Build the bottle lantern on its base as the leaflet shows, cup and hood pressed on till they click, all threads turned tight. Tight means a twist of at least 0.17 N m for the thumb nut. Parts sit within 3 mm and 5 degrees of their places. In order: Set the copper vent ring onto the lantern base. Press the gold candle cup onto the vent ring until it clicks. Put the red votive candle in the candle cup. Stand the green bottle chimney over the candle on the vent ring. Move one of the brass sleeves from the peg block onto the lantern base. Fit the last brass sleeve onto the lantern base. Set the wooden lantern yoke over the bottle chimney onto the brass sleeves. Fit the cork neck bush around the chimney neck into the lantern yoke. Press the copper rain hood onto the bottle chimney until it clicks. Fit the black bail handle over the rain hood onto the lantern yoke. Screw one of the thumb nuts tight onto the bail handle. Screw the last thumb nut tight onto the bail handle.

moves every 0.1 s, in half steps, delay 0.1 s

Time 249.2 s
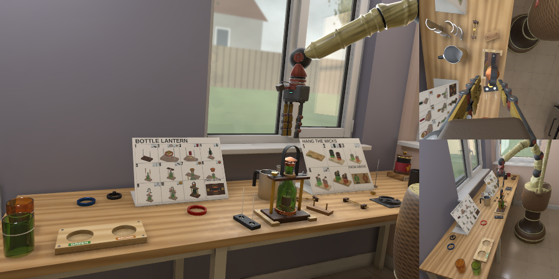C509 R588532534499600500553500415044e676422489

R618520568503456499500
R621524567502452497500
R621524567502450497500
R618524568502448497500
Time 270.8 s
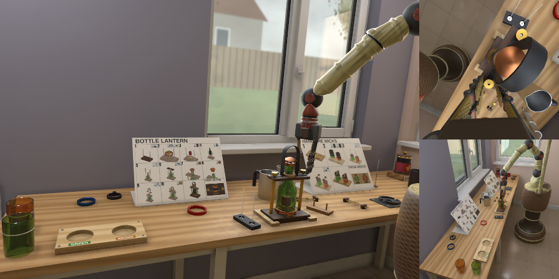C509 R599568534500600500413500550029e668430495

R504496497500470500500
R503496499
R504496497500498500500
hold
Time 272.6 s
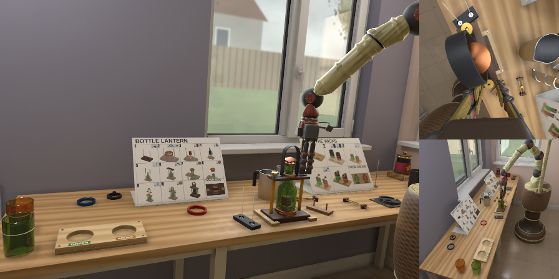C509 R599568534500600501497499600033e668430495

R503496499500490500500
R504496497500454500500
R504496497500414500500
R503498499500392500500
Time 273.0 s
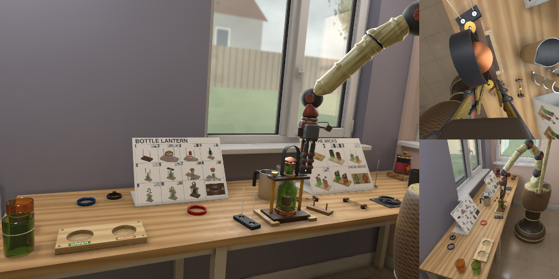C509 R599568534500600500484500599029e668430495

R501498498500386500500
R501496498500386500500
R503496499502394501490
R503496499502430501500
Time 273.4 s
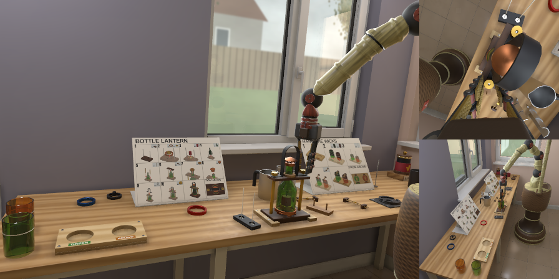C509 R599568534500600500413500550029e668430495

R504496497500476500500
R501496498500538500500
R503496499500588500500
R503498499500614500500
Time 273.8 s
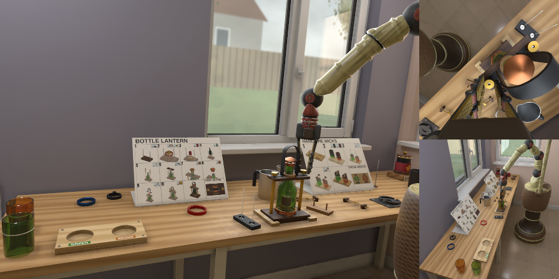C509 R599568534500600500412500548023e668430495

R503498499499618502500
R503498499499616502495
R503498499499608502510
R503498499500568500506
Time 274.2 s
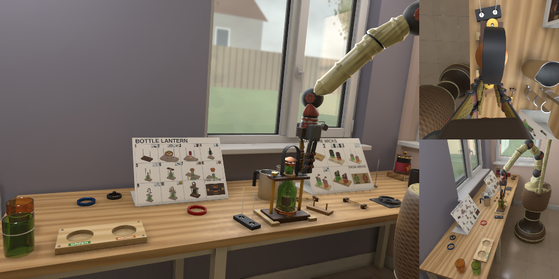C509 R599568534500600500476500597023e668430495

R503498499500518500500
R503498499500458500500
R503498499500412500500
R503496499500390500500
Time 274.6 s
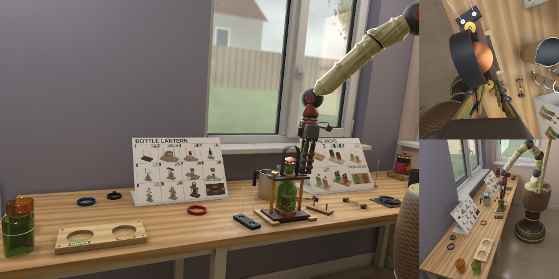C509 R599568534500600500484500599027e668430495

R503496499500386500500
R501496498502386501500
R501496498502394501490
R504496497503430499500
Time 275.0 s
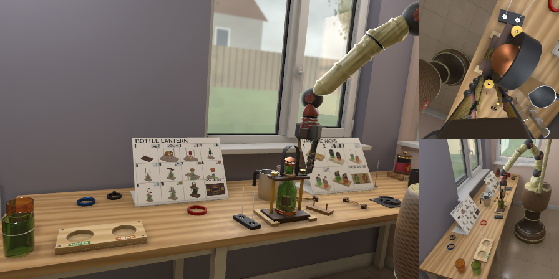C509 R599568534500600500413500549028e668430495

R503496499500478500500
R504496497500540500500
R504496497500588500500
R504496497500612500495
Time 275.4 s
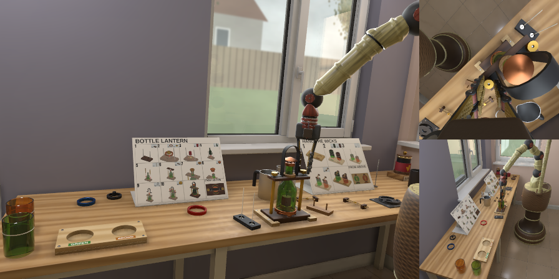C509 R599568534500600500409500541023e668430495

R504496497499616502500
R504496497499616502500
R503496499499608502510
R503496499497568501506
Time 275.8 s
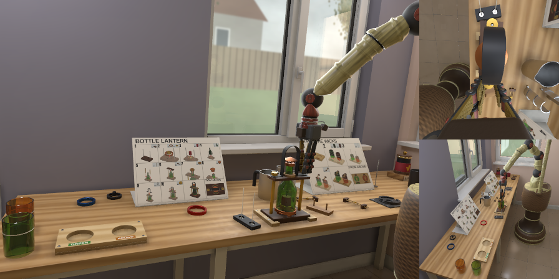C509 R599568534500600501476499597023e668430495

R503496499500518500500
R503496499500458500500
R501496498500412500500
R503496499500390500500
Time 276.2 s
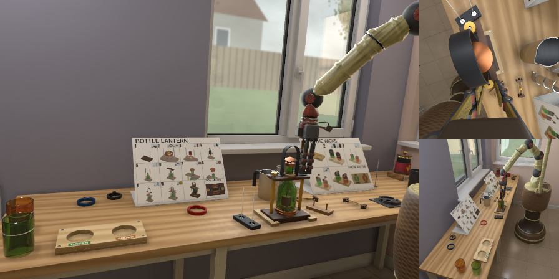C509 R599568534500600500484500599031e668430495

R503498499500386500500
R504498497500388500500
R503496499502394501490
R501496498502430501500
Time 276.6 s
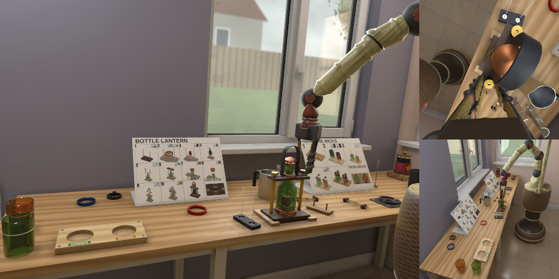C509 R599568534500600500418500558029e667430495

R503496499500470500500
R504496497500492500500
hold
R503496499500500500495
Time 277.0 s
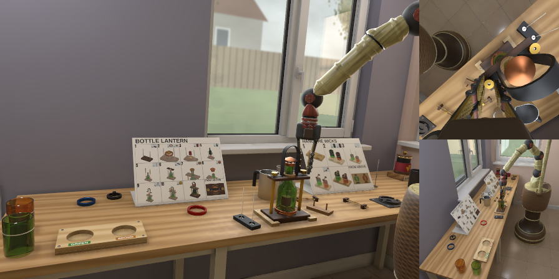C509 R599568534500600500404500529023e668430495

hold
R503496499500508500500
R503496499500548500500
R503496499500590500500
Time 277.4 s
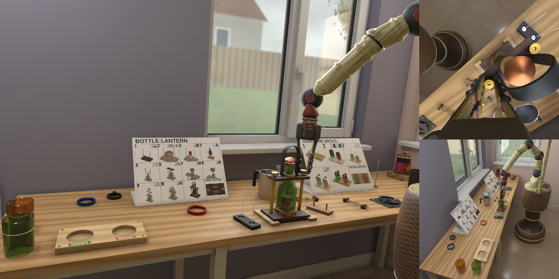C509 R599568534500600500405500530023e668430495

R503496499500612500500
R503496499500616500500
R503496499500616500500
R503496499499608502510
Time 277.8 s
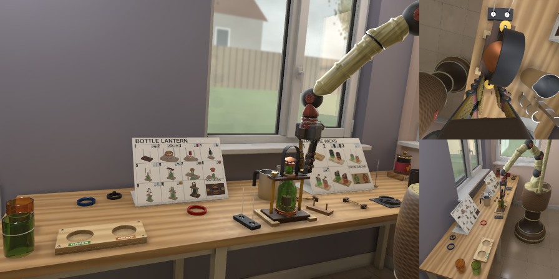C509 R599568534500600500457500590023e667430495

R503496499499568502506
R503496499500518500500
R503496499500456500500
R503496499500412500500
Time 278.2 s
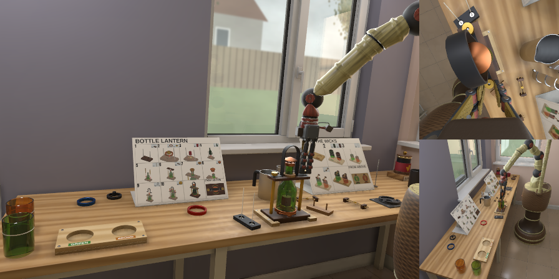C509 R599568534500600500495500600023e668430495

R503496499500390500500
R501496498503386499500
R501498498502386501500
R504498497500394500490
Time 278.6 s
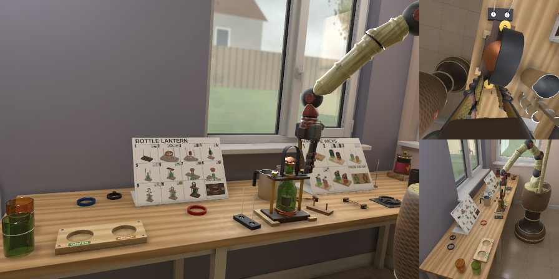C509 R599568534500600500432500573029e667430495

R504496500500430500500
R503496499502478501500
R504496497500540500500
R504496497500588500500
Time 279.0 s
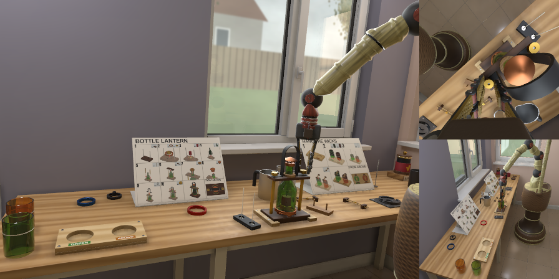C509 R599568534500600500405500531023e668430495

R504496497500612500495
R504496497499618502500
R504496497499618502500
R503496499497608501510
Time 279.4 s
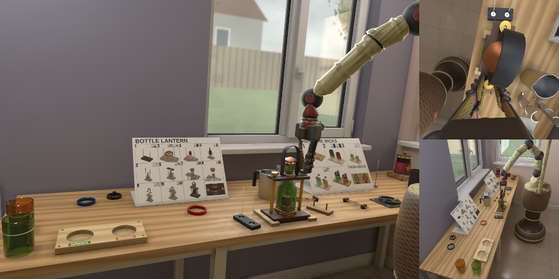C509 R599568534500600501448499585023e668430495

R503496499498568499506
R503496499500518500500
R503496499500458500500
R503496499500412500500
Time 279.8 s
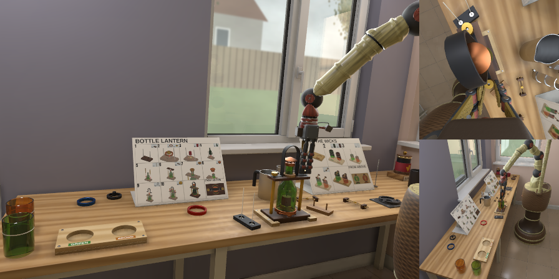C509 R599568534500600500492500600023e668430495

R503496499500390500500
R501498498502386501500
R501496498502386501500
R504496497500394500490
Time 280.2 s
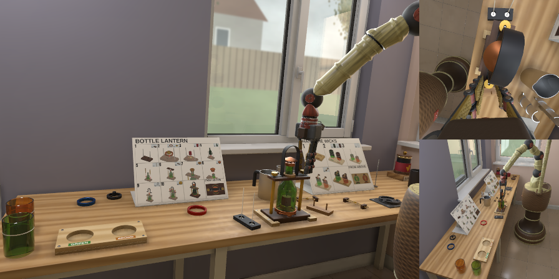C509 R599568534500600500432500573029e668430495

R503496499500430500500
R503498499500478500500
R503498499500538500500
R503498499500588500500
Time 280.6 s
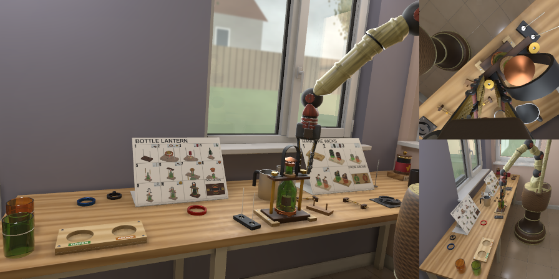C509 R599568534500600500405500531023e668430495

R504498500500612500495
R503498499500616500500
R503498499500616500500
R503498499500610500510
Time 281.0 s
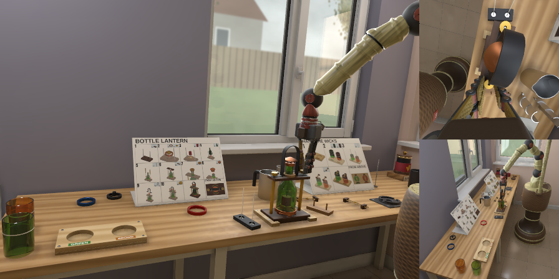C509 R599568534500600500448500585023e667430495

R503498499499570502506
R503498499499518502500
R503498499500456500500
R503498499501412498500
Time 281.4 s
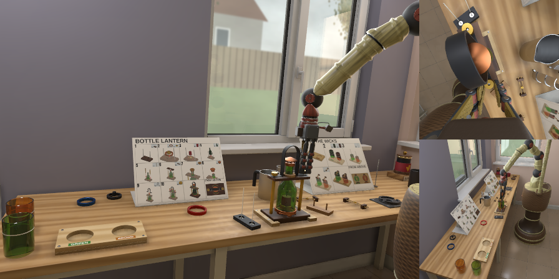C509 R599568534500600500492500600024e667430495

R503496499503390499500
R504494497502386501500
R504496497500386500500
R503496499500394500490
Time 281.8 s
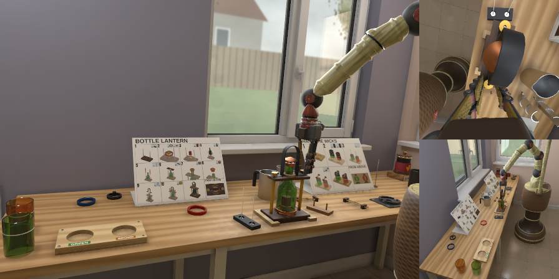C509 R599568534500600500425500566029e668430495

R500496500500430500500
R501496498500470500500
hold
hold
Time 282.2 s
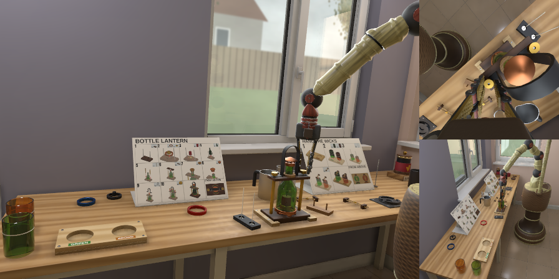C509 R599568534500600500404500529023e667430495

R504496497500546500495
R504496497500592500500
R504496497499616502500
R504496497499616502500
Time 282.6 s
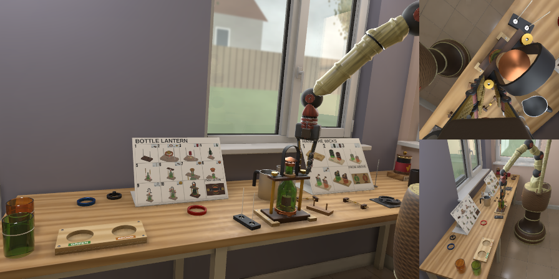C509 R599568534500600500418500557023e667430495

R504496497499616502500
R503496499500608500510
R503496499500570500506
R503496499500518500500
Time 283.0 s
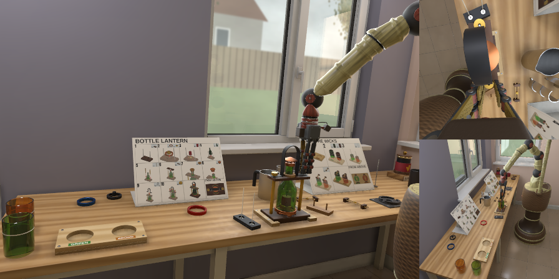C509 R599568534500600500485500599023e668430495

R503496499500458500500
R501496498500412500500
R501498498500390500500
R503498499500386500500
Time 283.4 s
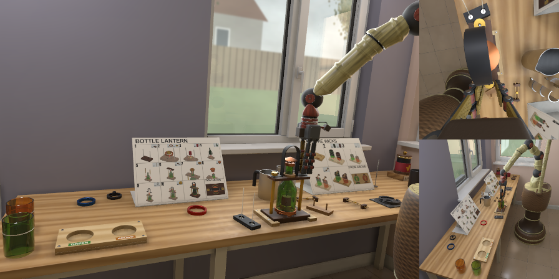C509 R599568534500600500466500594029e667430495

R503496499500386500500
R503496499500394500490
R503496499502430501500
R504498497502478501500
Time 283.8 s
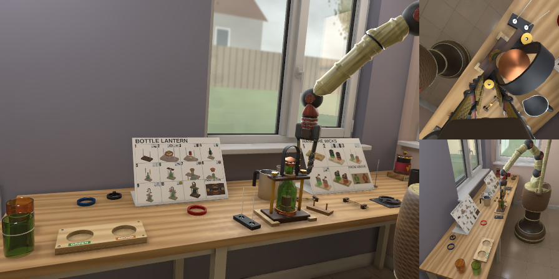C509 R599568534500600500409500542029e667430495

R502496497500540500500
R501496498500588500500
R502496501499610502500
R505498498499616502500
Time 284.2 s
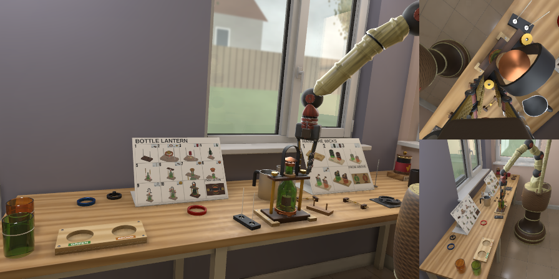C509 R599568534500600500418500557023e667430495

R505498498497616501500
R504496497498608499506
R504496497500570500500
R504498497500518500500
